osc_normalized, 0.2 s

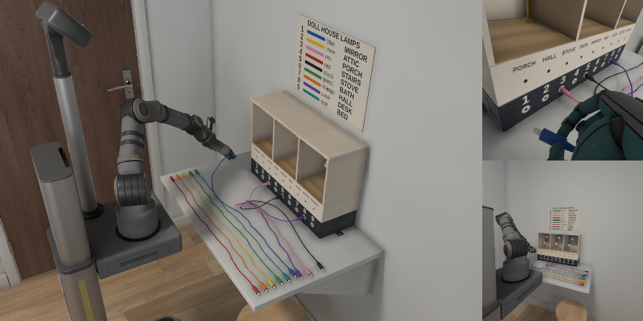R 529 258 116, 44 31 -84, 38 -91 -14, 1, tips 15 29 90, 16 48 92, 5 38 52. Base. Camera -234 -1272 1189, 40 74 -54, 88 -47 0

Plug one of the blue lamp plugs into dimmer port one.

[0.098, -0.091, -0.112, 0.019, 0.005, -0.213, 1.00, 0.000, 0.000, 0.000, 0.000, 0.000, 0.000, 0.000, 0.000, 0.000, 0.000, 0.000, 0.000]
